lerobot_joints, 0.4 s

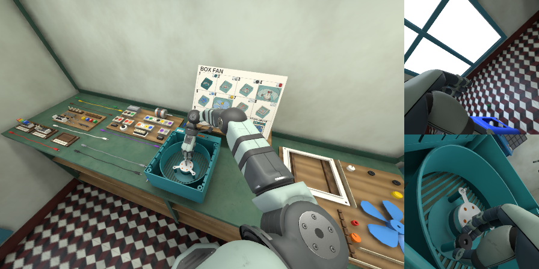R joints 100 16 2 48 -64 -71 -84, 517 -211 63, 0 0 -100, -61 79 0, 21, tips 12 22 105, 20 55 106, 5 56 105, -8 34 55. L joints 153 33 -104 127 -58 8 -34, 141 589 169, 0 0 -100, -63 -78 0, 81, tips 13 10 103, 18 -89 104, 3 -89 105, -11 -90 102. Torso joints 719. Base. Head -31 46. Camera 123 -41 654, 60 -36 -72, -52 -86 0
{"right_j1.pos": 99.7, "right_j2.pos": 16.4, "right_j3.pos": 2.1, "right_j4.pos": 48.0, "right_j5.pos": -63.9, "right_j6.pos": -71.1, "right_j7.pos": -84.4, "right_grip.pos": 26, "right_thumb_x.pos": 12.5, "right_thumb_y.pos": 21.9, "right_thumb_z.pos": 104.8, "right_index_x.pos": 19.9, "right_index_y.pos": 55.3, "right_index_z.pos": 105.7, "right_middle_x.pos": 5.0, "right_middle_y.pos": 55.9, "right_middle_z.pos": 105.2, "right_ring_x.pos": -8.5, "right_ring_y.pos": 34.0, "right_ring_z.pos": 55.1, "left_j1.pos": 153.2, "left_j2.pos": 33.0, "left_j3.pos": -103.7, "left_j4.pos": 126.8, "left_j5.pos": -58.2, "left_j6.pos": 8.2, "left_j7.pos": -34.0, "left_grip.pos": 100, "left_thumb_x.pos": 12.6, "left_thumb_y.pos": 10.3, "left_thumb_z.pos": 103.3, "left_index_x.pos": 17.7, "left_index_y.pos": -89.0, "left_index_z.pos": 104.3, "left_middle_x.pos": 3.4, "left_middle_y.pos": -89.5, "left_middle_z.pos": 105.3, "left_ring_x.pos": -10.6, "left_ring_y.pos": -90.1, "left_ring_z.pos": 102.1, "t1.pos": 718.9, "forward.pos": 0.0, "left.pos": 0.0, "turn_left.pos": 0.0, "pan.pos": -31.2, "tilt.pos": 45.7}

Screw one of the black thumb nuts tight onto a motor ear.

{"right_j1.pos": 111.0, "right_j2.pos": 13.5, "right_j3.pos": -12.0, "right_j4.pos": 70.6, "right_j5.pos": -58.0, "right_j6.pos": -41.8, "right_j7.pos": -77.3, "right_grip.pos": 6, "right_thumb_x.pos": 13.7, "right_thumb_y.pos": 32.1, "right_thumb_z.pos": 102.1, "right_index_x.pos": 18.9, "right_index_y.pos": 50.1, "right_index_z.pos": 104.5, "right_middle_x.pos": 5.0, "right_middle_y.pos": 52.5, "right_middle_z.pos": 103.9, "right_ring_x.pos": -8.5, "right_ring_y.pos": 34.0, "right_ring_z.pos": 52.1, "left_j1.pos": 153.3, "left_j2.pos": 33.2, "left_j3.pos": -103.7, "left_j4.pos": 126.7, "left_j5.pos": -58.3, "left_j6.pos": 8.2, "left_j7.pos": -34.1, "left_grip.pos": 100, "left_thumb_x.pos": 12.6, "left_thumb_y.pos": 10.3, "left_thumb_z.pos": 103.3, "left_index_x.pos": 17.8, "left_index_y.pos": -89.0, "left_index_z.pos": 104.3, "left_middle_x.pos": 3.4, "left_middle_y.pos": -89.5, "left_middle_z.pos": 105.3, "left_ring_x.pos": -10.6, "left_ring_y.pos": -90.1, "left_ring_z.pos": 102.1, "t1.pos": 719.4, "forward.pos": 0.0, "left.pos": 0.0, "turn_left.pos": 0.0, "pan.pos": -31.2, "tilt.pos": 45.7}
